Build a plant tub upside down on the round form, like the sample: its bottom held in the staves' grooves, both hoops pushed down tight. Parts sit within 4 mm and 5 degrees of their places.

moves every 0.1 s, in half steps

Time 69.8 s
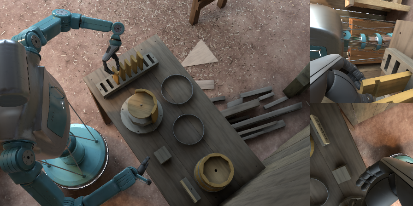C570 R500864313549542576477591465029t515524624i521569625m504569625e419841258 L457883439534574442582507557020t515471625i521436625m504436625e395832481

Lt500494500i500505500m500505500
Lt500495500i500505500m500505500
Lt500498500i500501500m500501500
Lt501492497i500504498m500502499
Lt501486495i500508497m500503498
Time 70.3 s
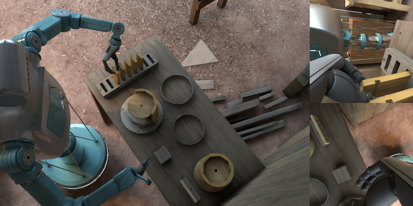C570 R500864313549542576477591465029t515524624i521569625m504569625e419841258 L457883439534574442582507557012t515467625i521440626m504440626e395832481

Lt502483494i500510496m500505497
L500498500t501485495
L500492500t501484495i499511497m501506498
L500476500
L500458500
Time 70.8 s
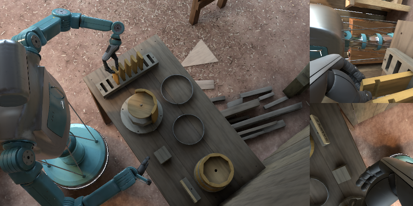C570 R500864313549542576477591465029t515524624i521569625m504569625e419841258 L457881439534574442582507557010t515466624i521440626m504440625e395832482

L500446489500496500500
L503446471500488500500
L504460446500480500500
L505480419500472500500e479500505
L506494400500468500500e482510497
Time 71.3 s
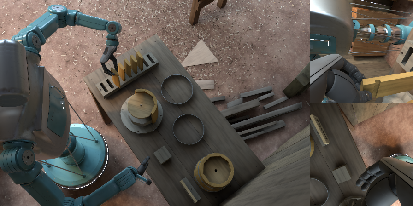C570 R500864313549542576477591465029t515524624i521569625m504569625e419840258 L458870428542575448573506568010t515466624i521440626m504440626e390829485

L507502391498466499500e489522489
L509504392498464499500
L510502397498466499500
L514500402498468499500
L517498410498468499500
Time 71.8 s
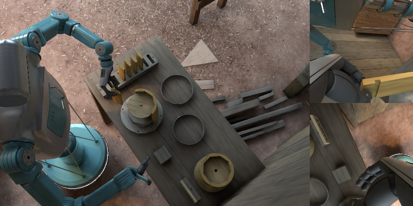C570 R500864313549542576477591465029t515524624i521569625m504569625e419841258 L460871403555575462551507586010t515466624i521440626m504440626e391836480

L521496418498470499500
L524496426500470500500
L532496429500470500500
L540494430498468499500
L549494433498466499500e528552410
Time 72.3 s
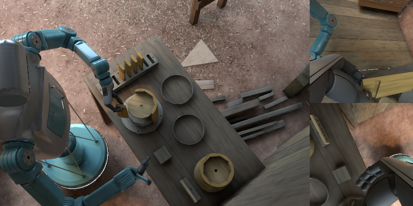C570 R500864313549542576476591465029t515524624i521569625m504569625e419841258 L468870381564574480522507597010t515466624i521440626m504440626e398848465

L562492438500464500500e532548399
L575492445500462500500
L584492453500460500500
L589494463503460499500
L589496474503460499500e552490430
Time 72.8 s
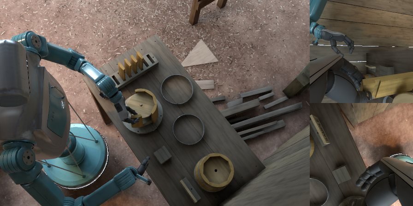C570 R500864313549543576476591465029t515524624i521569625m504569625e419841258 L489868367567574504486507599010t515466624i521440626m504440626e409856437

L579500485500462500500e553478456
L562506494500464500500e540480468
L537516504501472498500e522488483
L515528512501482498500e503498499
L502532516500490500500
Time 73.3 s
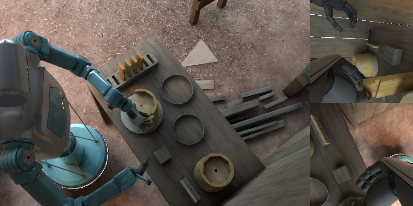C570 R500864313549542576477591465029t515524624i521569625m504569625e419840258 L502871367563574522459507591010t515466624i521440626m504440626e417853430

L497526514
L496516509
L499508504
hold
hold
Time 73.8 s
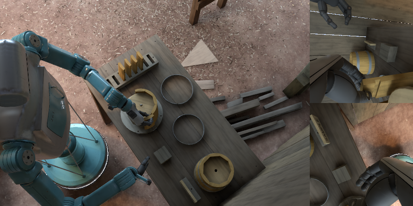C570 R500864313549542576477591465029t515524624i521569625m504569625e419840258 L502875369563574523458507590010t515466624i521440626m504440626e415854431

hold
L496504505500504500500
L494508510500506500500t502485495i499511496m500506497
L493514512499506502500
L495518513501504503500
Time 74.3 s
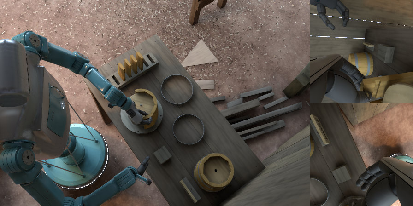C570 R500864313549542576477591465029t515524624i521569625m504569625e419840258 L501877371563575521461507592010t516466625i521441626m504441625e414854434

L495520507505504504500
L499520504507502505500
L499516502507500505500
L499512502
L498506506498500499500
